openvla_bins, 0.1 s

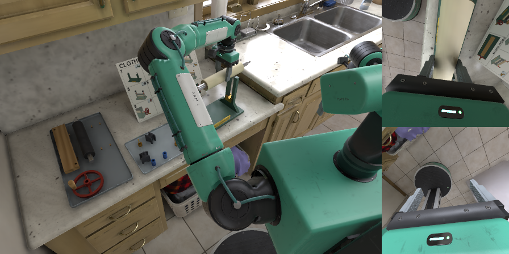R 518 -64 847, 0 68 73, 98 -15 13, 110. L 136 -221 1013, 1 68 73, -64 -56 53, 47. Base. Camera 856, 0 -68 -73

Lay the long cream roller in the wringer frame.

128 128 128 128 128 128 255 121 132 133 128 128 128 87 128 128 128
